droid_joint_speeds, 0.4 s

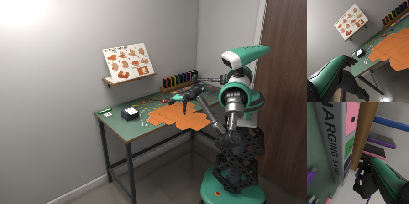R joints 44 57 -34 52 -9 -62 15, 477 -776 923, -44 -80 -41, 88 -48 2, 3, tips 17 34 106, 19 61 107, 6 44 68, -10 41 60, -21 40 55. L joints -8 56 53 132 92 -85 -6, 370 342 1126, 24 -13 -96, -84 46 -27, 96, tips 15 12 123, 21 -106 124, 4 -106 125, -13 -107 122, -28 -104 102. Torso joints 270. Base. Camera -9 1572 1763, 37 -83 -42, -92 -39 -4

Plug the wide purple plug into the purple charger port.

[0.00, -0.02, -0.01, -0.04, -0.02, 0.02, 0.02, 1.00, 0.000, 0.000, 0.000, 0.000, 0.000, 0.000, 0.000, 0.002, -0.012, 0.000, 0.004, -0.007, -0.003, 0.004, -0.008, 0.00, 0.00, 0.00, 0.00, 0.00, 0.00, 0.00, 0.00, 0.000, 0.000, 0.000, 0.000, 0.000, 0.000, 0.000, 0.000, 0.000, 0.000, 0.000, 0.000, 0.000, 0.000, 0.000, 0.000, 0.000, 0.000, 0.000]
